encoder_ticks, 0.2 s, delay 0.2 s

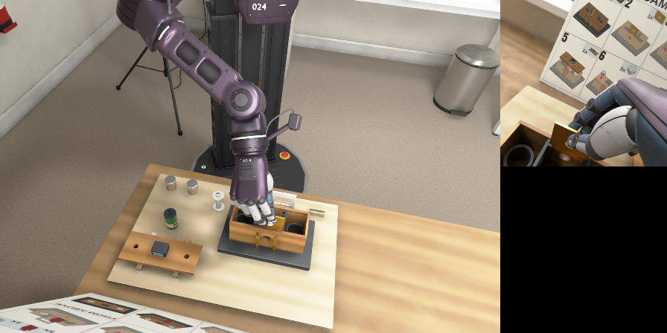R joints 96 32 -117 77 -124 43 -79, 676 -146 121, 20 29 -94, 90 -44 5, 0, tips 13 32 104, 20 45 106, 6 45 105, -8 35 51, -18 34 46. Torso joints 619. Camera 1034 -285 649, -66 18 -73, 23 97 4
3145,2413,720,2921,638,2542,1147,0,13,32,104,20,45,106,6,45,105,-8,35,51,-18,34,46,619

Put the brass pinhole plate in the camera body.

3133,2429,727,2934,610,2517,1170,0,15,39,103,19,41,104,5,43,104,-8,35,50,-18,34,46,619
